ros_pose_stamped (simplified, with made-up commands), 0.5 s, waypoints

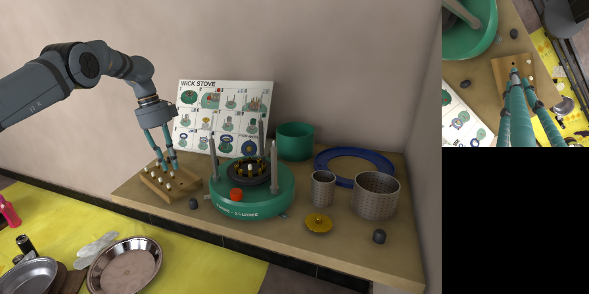R 674 110 96, -8 -23 -97, -98 -18 12, 29. Base. Camera 119 -401 523, 77 45 -46, 45 -89 -11
pose: {position: {x: 0.6740, y: 0.1099, z: 0.0961}, orientation: {x: 0.768, y: -0.628, z: 0.043, w: 0.114}}
gripper: {position: 0.0286}
base: {forward: 0.0000, left: 0.0000, turn_left: 0.000}

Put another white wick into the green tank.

pose: {position: {x: 0.6808, y: 0.1209, z: 0.0854}, orientation: {x: 0.788, y: -0.604, z: 0.042, w: 0.111}}
base: {forward: 0.0000, left: -0.0004, turn_left: 0.000}
